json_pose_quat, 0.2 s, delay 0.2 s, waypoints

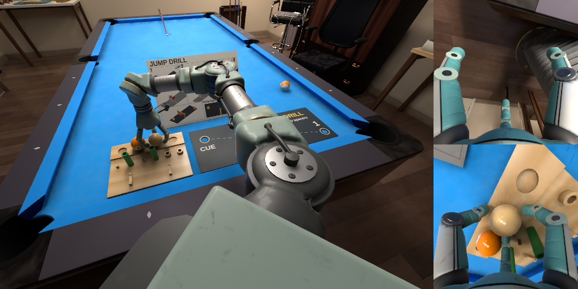R 541 -381 41, 0 0 -100, -75 66 0, 64, tips 0 -41 147, 34 20 146, -35 20 146. L 396 239 225, 0 0 -100, 0 -100 0, 142, tips 0 82 147, 71 -41 147, -71 -41 147. Base. Head -60 47. Camera 65 -70 555, 34 -59 -73, -87 -50 0
{"right": {"position": [0.541, -0.381, 0.041], "rotation": [0.002, 0.411, -0.912, 0.001], "gripper": 0.064, "thumb": [0.000, -0.041, 0.147], "index": [0.034, 0.020, 0.146], "middle": [-0.035, 0.020, 0.146]}, "left": {"position": [0.396, 0.239, 0.225], "rotation": [0.001, -1.000, 0.000, 0.001], "gripper": 0.142, "thumb": [0.000, 0.082, 0.147], "index": [0.071, -0.041, 0.147], "middle": [-0.071, -0.041, 0.147]}, "base": [0.000, 0.000, 0.000], "head": [-1.050, 0.820]}

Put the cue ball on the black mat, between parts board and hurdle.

{"right": {"position": [0.541, -0.381, 0.042], "rotation": [-0.003, 0.406, -0.914, 0.002], "gripper": 0.043, "thumb": [0.000, -0.029, 0.145], "index": [0.023, 0.013, 0.145], "middle": [-0.023, 0.013, 0.145]}}
